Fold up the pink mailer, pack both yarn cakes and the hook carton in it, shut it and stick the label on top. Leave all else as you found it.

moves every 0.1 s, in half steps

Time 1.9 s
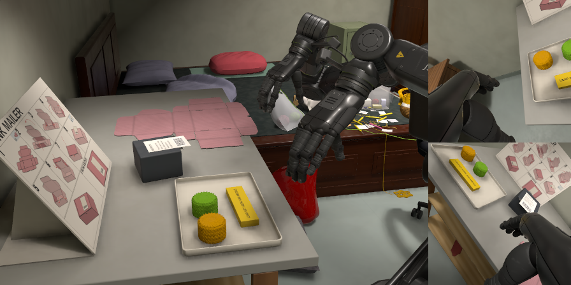C524 R548598536500600500415500448096t515488623i521606624m504606625r487607622l472604602e585602604 L545590427500600500585500552096t515512623i521394624m504394625r487393622l472396602e622562386

R502498500 L502498500
E510503
E535510
E565518
E586524
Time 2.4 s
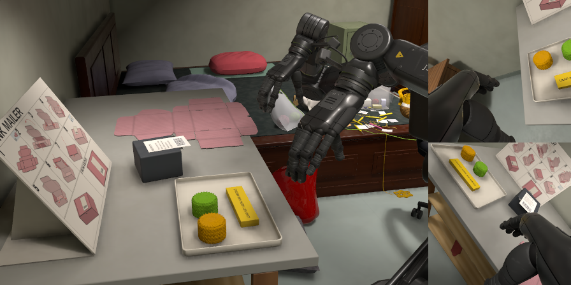C524 R547598536500600500415500448096t515488623i521606624m504606625r487607622l472604602e585602604 L545590427500600500585500552096t515512623i521394624m504394625r487393622l472396602e622562386

E586524
E565518
hold
hold
hold
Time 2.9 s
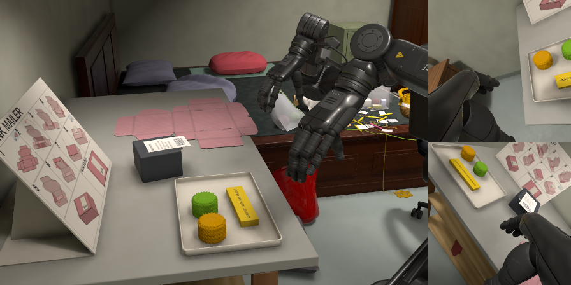C524 R548598536500600500415500448096t515488623i521606624m504606625r487607622l472604602e585602604 L545590427500600500585500552096t515512623i521394624m504394625r487393622l472396602e622562386

hold
hold
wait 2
B502497497
B506491489
B512482478
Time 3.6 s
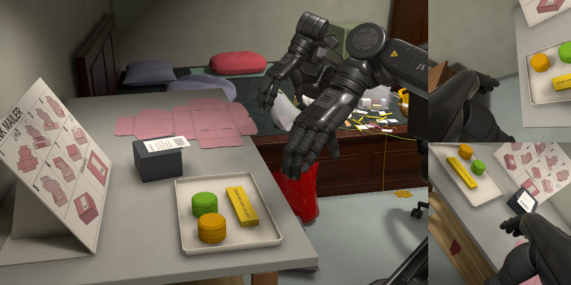C524 R547598538500600500414500449096t515488623i521606624m504606625r487607622l472604602e584602606 L543590429500600500586500551096t515512623i521394624m504394625r487393622l472396602e619562388

B518472466
B523463457
B527456449
B530451443
B533446437
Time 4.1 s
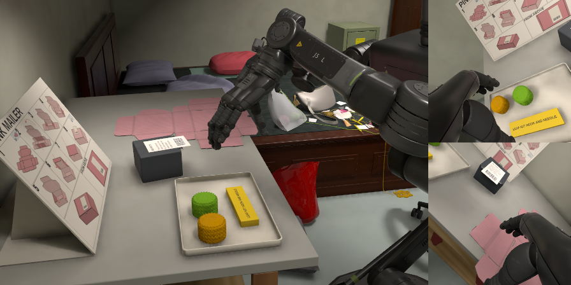C524 R532598574500600500406500466096t515488623i521606624m504606625r487607622l472604602e583602629 L508590467500600500594500534096t515512623i521394624m504394625r487393622l472396602e579562409

R502498500 B533444434
B534443433
B533445435
B532446437
B530450441
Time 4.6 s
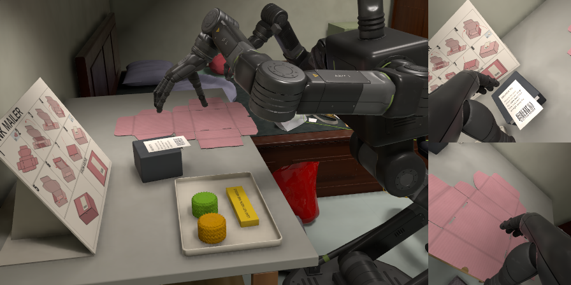C524 R525598621500600500400500490096t515488623i521606624m504606625r487607622l472604602e587602663 L475590524500600500600500510096t515512623i521394624m504394625r487393622l472396602e530562450

B527456448
B523463456
R505494493 L505496491 B519471465
B513480476
B507490488
